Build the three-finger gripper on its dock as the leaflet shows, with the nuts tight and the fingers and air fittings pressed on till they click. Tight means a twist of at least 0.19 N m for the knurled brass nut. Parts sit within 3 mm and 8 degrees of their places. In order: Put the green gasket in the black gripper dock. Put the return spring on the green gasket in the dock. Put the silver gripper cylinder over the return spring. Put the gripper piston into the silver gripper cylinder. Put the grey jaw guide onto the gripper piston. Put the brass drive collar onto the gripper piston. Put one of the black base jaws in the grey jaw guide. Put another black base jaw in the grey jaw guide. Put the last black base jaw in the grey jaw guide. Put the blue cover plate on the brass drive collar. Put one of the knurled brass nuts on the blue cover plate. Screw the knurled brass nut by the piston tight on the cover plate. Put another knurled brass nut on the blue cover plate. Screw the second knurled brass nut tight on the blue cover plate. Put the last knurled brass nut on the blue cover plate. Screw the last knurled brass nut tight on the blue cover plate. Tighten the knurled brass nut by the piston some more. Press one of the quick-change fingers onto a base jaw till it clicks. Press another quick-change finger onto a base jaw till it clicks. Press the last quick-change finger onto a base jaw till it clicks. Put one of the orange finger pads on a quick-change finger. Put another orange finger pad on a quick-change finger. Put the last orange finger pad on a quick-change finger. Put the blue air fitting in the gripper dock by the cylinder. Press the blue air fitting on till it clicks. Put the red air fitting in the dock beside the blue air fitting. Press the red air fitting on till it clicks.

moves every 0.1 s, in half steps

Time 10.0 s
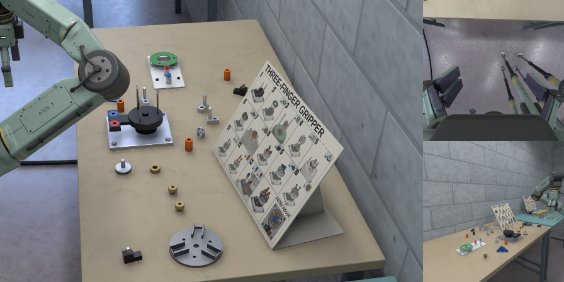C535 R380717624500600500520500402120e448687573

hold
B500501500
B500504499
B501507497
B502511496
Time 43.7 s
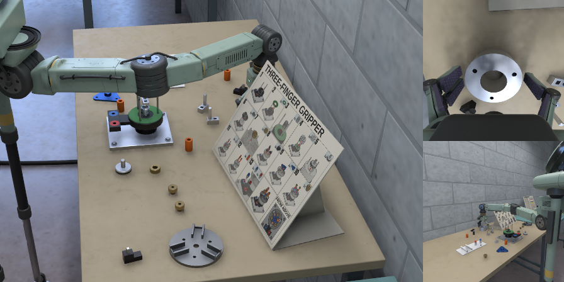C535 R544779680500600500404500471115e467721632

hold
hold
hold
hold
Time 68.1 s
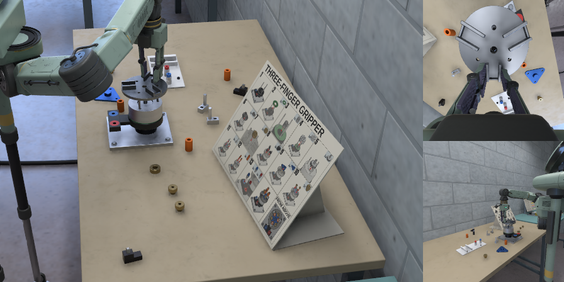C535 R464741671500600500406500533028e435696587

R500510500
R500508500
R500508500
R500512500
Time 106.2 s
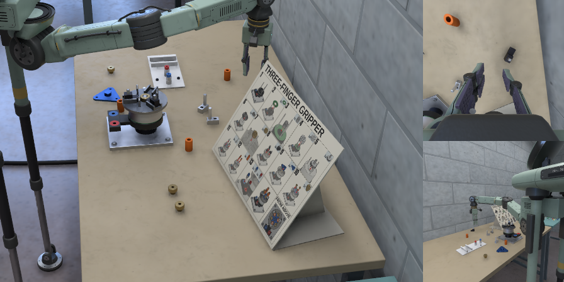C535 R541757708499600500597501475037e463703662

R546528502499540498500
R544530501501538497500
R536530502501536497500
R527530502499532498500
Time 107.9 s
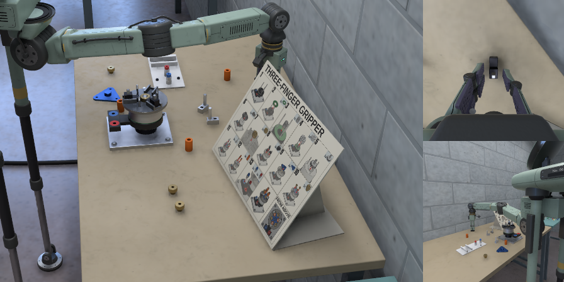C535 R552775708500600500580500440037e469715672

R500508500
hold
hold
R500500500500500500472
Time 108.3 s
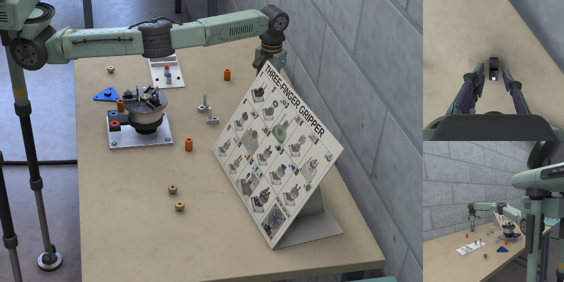C535 R552776708500600500580500440037e469715672

hold
hold
hold
hold
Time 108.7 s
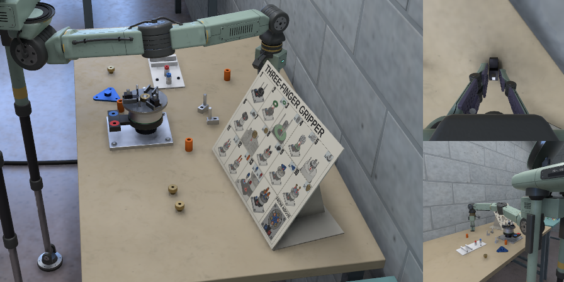C535 R552776708500600500580500440018e469715672

hold
hold
hold
hold
hold
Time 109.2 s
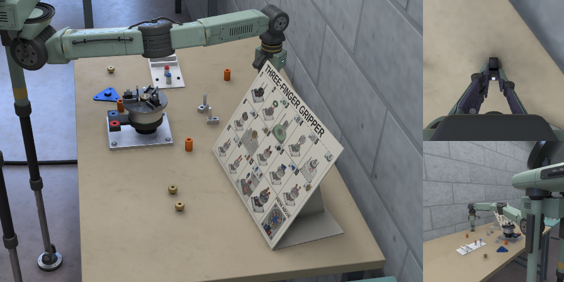C535 R552776708500600500580500440017e469715672

R495482498500496500500
R486464493500484500500
R460452482500456500500
R431456471501428502500
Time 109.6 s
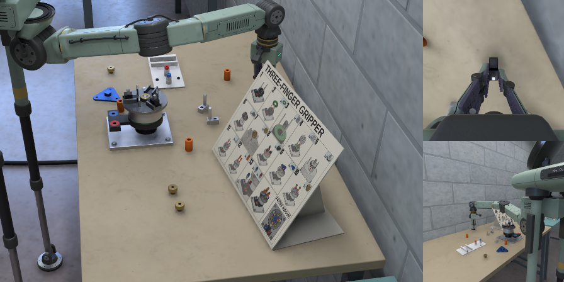C535 R546770706501600499591499458017e467711667

R410456462501406502500
R402454459501396502500
R398452459501392502500
R399452458501394502500
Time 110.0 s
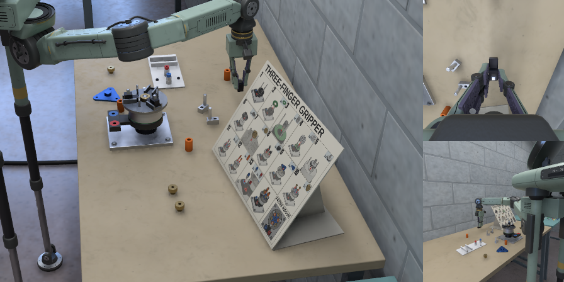C535 R526761698501600500596499529017e456703644

R399454458499394503500
R399452458499392503500e437492423
R398452459500390504500
R399454458500394504500
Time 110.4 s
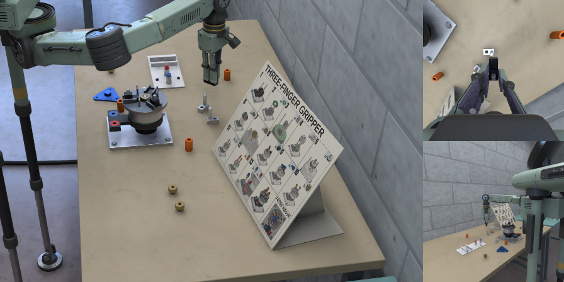C535 R506751689501600500550500587017e442700628

R397454457499392503500
R399452458501392502500
R399452458501392502500
R399454456499390503500e427504451
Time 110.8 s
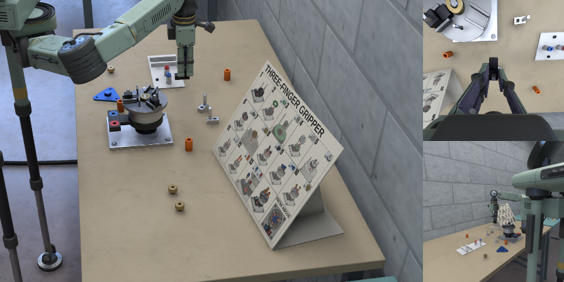C535 R485742680501600500476500597017e428701615

R399458456499392503500e421496458
R400464460499396503500e416492462
R411484464499404503500e420498465
R431506471499420503500e434504474
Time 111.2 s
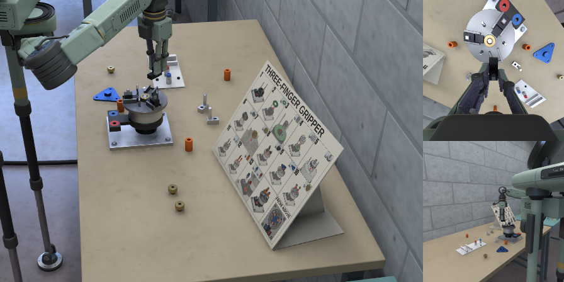C535 R466736672501600500420501559017e411701607

R458526483500438504500e455506482
R482532494502454504500e475502491
R498524501501472502500e492500497
R500516500500484500500
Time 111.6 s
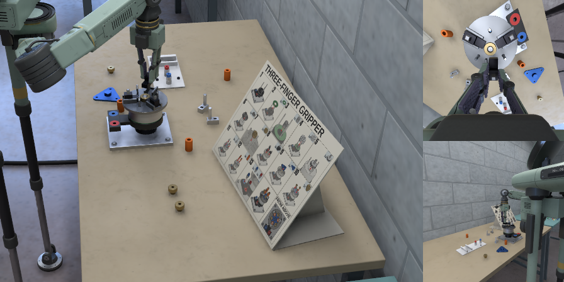C535 R463742671500600500406500534017e405701605

hold
hold
hold
R506500499
R512502502500498500500
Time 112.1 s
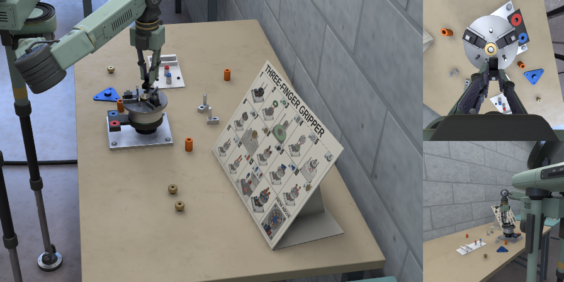C535 R463742671500600500405500533017e405702605

R510506502
R504510500
R500510500
R500510500
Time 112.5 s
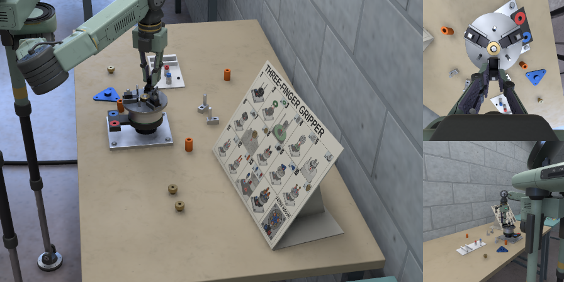C535 R464744671500600500405500532017e406703605

R500510500
R499510498
R499508498
R499504498
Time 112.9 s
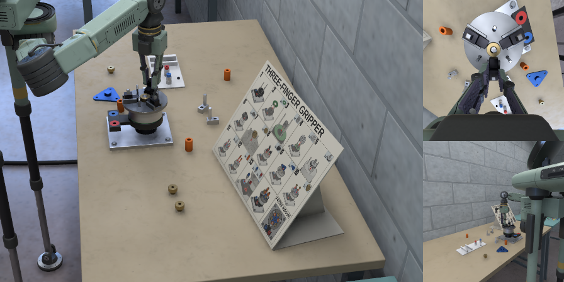C535 R464746671500600500405500532017e406704604

R499504498
R500506500
R501508502
R502508504
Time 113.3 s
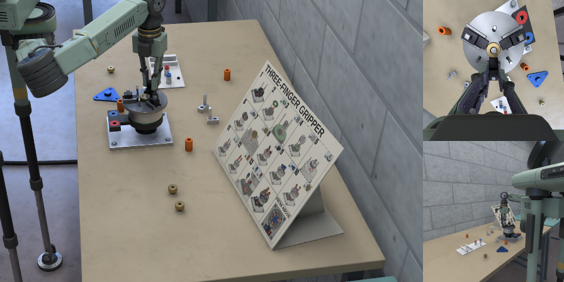C535 R464748671500600500405500532017e406705604

R501506502
R500506500
hold
hold
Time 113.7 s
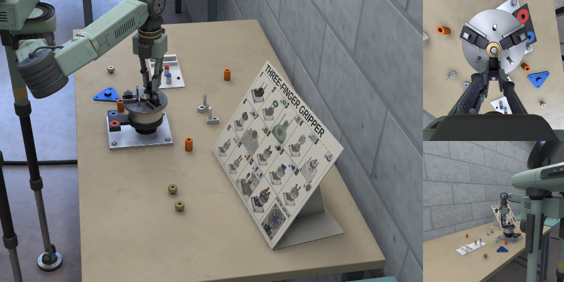C535 R464749671500600500405500532017e406705604

R500502500500500500510
R500502500500500500506
hold
hold
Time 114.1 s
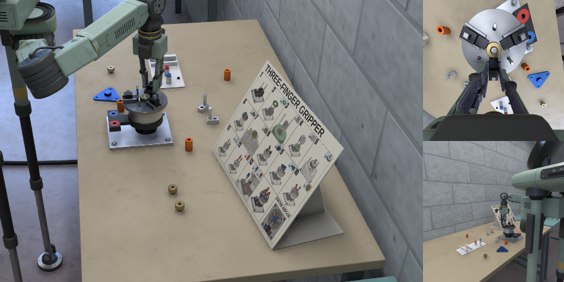C535 R464749671500600500405500532023e406705604

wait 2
R500488500
R500474500
R501460502
R499454503
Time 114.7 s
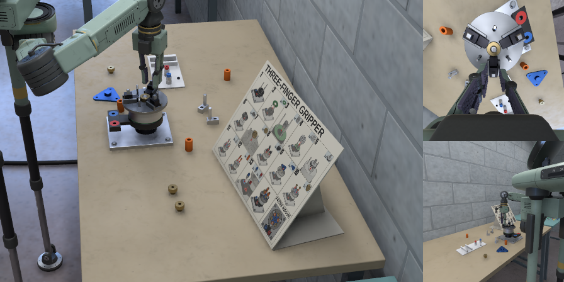C535 R464745671500600500405500532023e406703604

R496454510500492500500
R491464524500484500500
R482488549500476500500
R473510568501472502500
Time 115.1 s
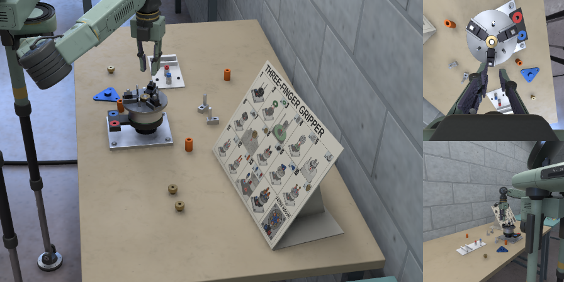C535 R462738676500600500403500523023e409700607

R468524583500468500500
R467528586500468500500
R466532584500468500500
R468538579501468502500
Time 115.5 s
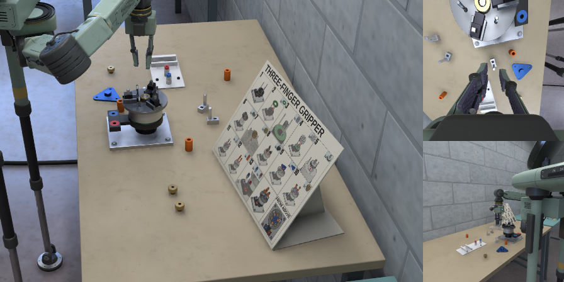C535 R455743693500600499400500500023e420699612

R477548558501470502500
R486556534503474501500
R496552515502482499500
R499538503502488499500
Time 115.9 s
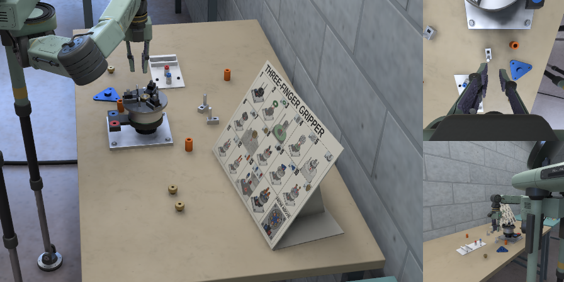C535 R452754702500600500402500482023e429702615

R500522500502492499500
R500512500
R500506500500498500500
hold
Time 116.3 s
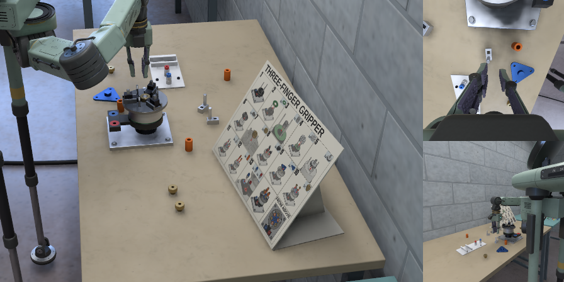C535 R452757702500600500402500478023e429705615

hold
hold
B496499500
B484496500
B468492500
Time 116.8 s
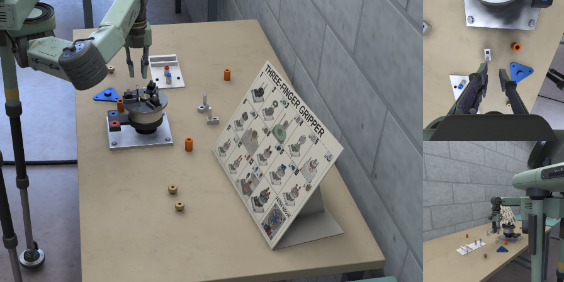C535 R450757702500600500403500478023e427705614

B455489499
B453488499
B462490499
B479495500
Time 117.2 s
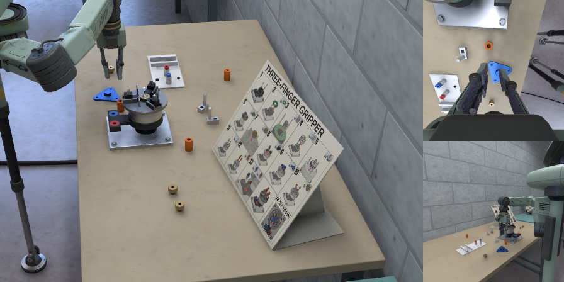C535 R432756698500600500403500478023e409705611

hold
hold
hold
hold
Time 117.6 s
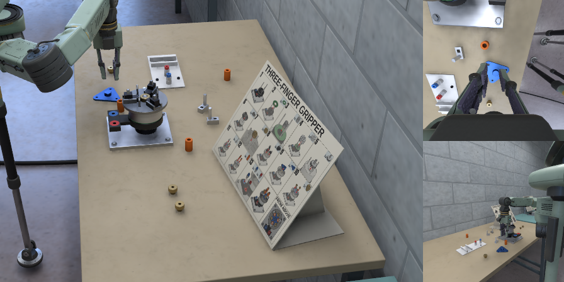C535 R431757698500600500403500478023e407705611

hold
hold
R498510510500496500518
R493520520500492500500
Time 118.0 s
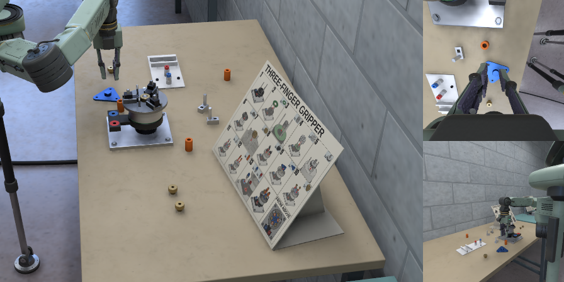C535 R430757698500600500403500477024e408705611

R489534531500486500500
R487542536500482500500
R487546536500482500500
R489544531500484500500
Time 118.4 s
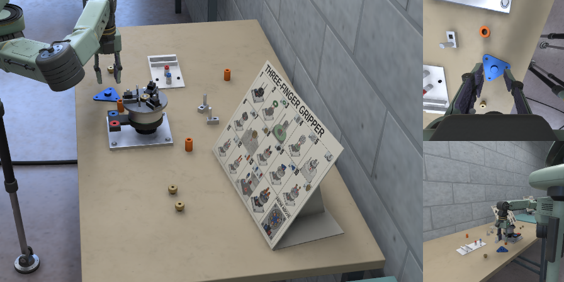C535 R428766705500600500406500466041e415707616

R493536518500486500500
R497528508502490499500
R500516500502494499500
R500510500
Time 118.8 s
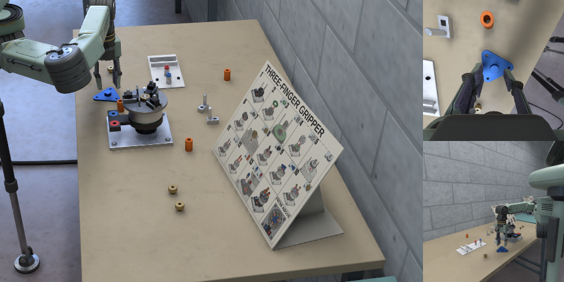C535 R427772708500600500409500459041e418710618

hold
hold
hold
R497512499500498500500
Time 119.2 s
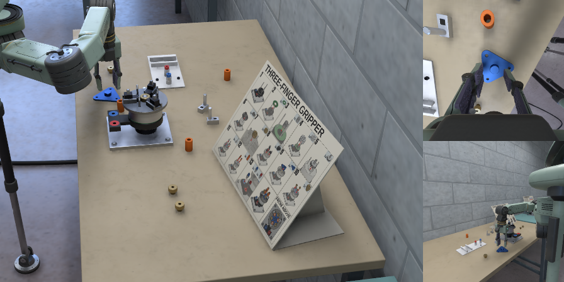C535 R427772708500600500409500459041e418710618

R495524498
R497528497
R500522500
R500514500
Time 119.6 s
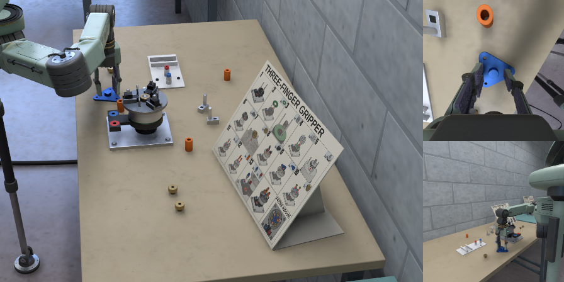C535 R427777707500600500409500458041e419712617

R500508500
R500504500
hold
hold
R500500500500500500471
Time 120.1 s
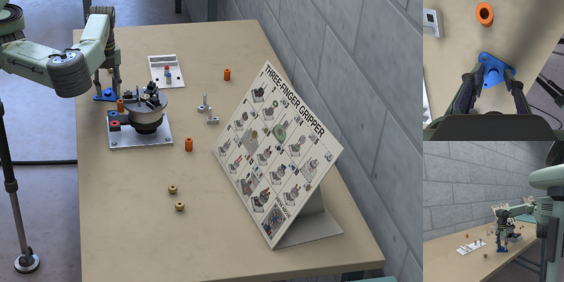C535 R427778707500600500409500458041e419713617

hold
hold
hold
hold
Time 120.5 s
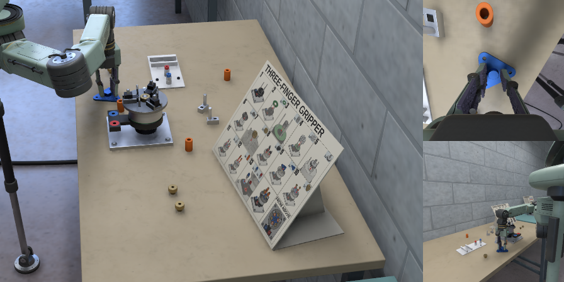C535 R427778707500600500409500458023e419713617

hold
hold
hold
hold
hold
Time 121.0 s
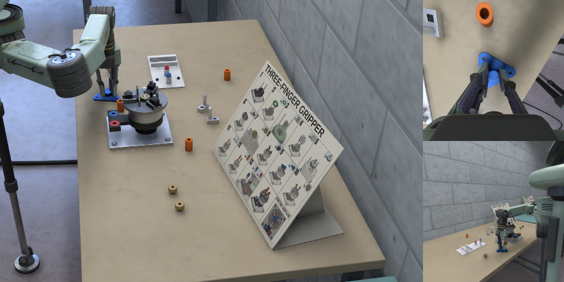C535 R427778707500600500409500458020e419713617

R500480500500498500500
R500458500500496500500
R500436500500490500500
R503420497500482500500
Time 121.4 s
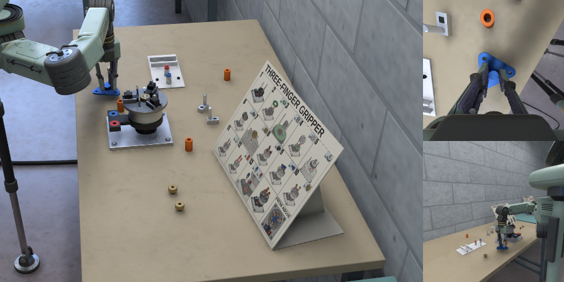C535 R427771708500600500411500455020e418710617

R511410485498476501500
R521410472498474501500
R534422453498472501500
R544438435500472500500e450486469
